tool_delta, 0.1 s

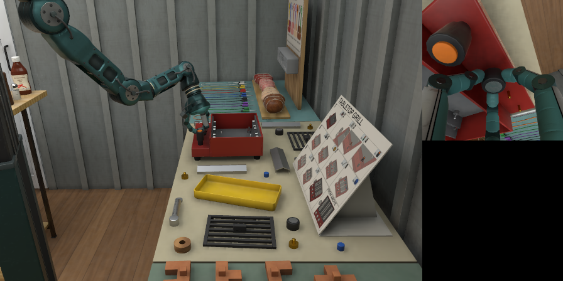R -57 540 1387, 9 98 19, -49 -12 86, 29, tips 0 -22 151, 20 11 151, -20 12 151. Base. Camera 627, -1 39 92, 100 3 0

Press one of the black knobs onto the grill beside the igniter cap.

R500500502500500500485t500523488i471484482m529482480 B500500500
